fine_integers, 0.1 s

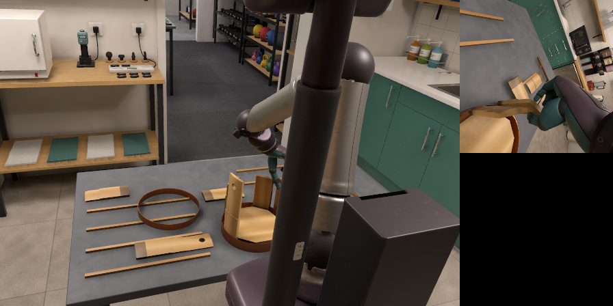R 423 -100 135, -32 -10 -94, 31 -95 0, 15, tips 15 25 124, 15 68 125, 7 43 74, -10 40 66, -21 39 59. Base. Camera -414 386 729, 83 -30 -47, -30 -95 7
42337,-10002,13539,30085,4821,-5133,1526,1478,2531,12420,1530,6793,12511,667,4319,7383,-985,4022,6593,-2141,3948,5949,0,0,0

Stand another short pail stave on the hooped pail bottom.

42259,-10056,13213,30083,4713,-5243,1491,1487,2566,12492,1522,6798,12508,664,4322,7397,-987,4023,6607,-2135,3974,5908,6,-16,-1
